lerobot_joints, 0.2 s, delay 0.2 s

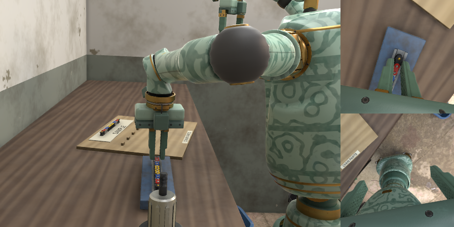R joints 142 33 -94 106 -93 120 -146, 394 -118 1171, 0 0 -100, 0 -100 0, 110. L joints 85 106 -86 139 111 -89 15, 294 406 897, 5 -5 -100, -70 -71 0, 13. Torso joints 265. Camera -229 1091 1205, 57 -79 -23, -81 -59 5
{"right_j1.pos": 141.7, "right_j2.pos": 32.6, "right_j3.pos": -94.4, "right_j4.pos": 106.3, "right_j5.pos": -92.8, "right_j6.pos": 120.4, "right_j7.pos": -146.3, "right_grip.pos": 100, "left_j1.pos": 84.7, "left_j2.pos": 105.9, "left_j3.pos": -85.9, "left_j4.pos": 138.9, "left_j5.pos": 111.4, "left_j6.pos": -89.3, "left_j7.pos": 15.3, "left_grip.pos": 12, "t1.pos": 265.3}

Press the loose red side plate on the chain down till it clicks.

{"right_j1.pos": 141.7, "right_j2.pos": 32.7, "right_j3.pos": -94.4, "right_j4.pos": 106.3, "right_j5.pos": -92.8, "right_j6.pos": 120.4, "right_j7.pos": -146.3, "right_grip.pos": 100, "left_j1.pos": 83.8, "left_j2.pos": 104.8, "left_j3.pos": -84.2, "left_j4.pos": 139.0, "left_j5.pos": 112.8, "left_j6.pos": -93.6, "left_j7.pos": 13.4, "left_grip.pos": 12, "t1.pos": 265.3}
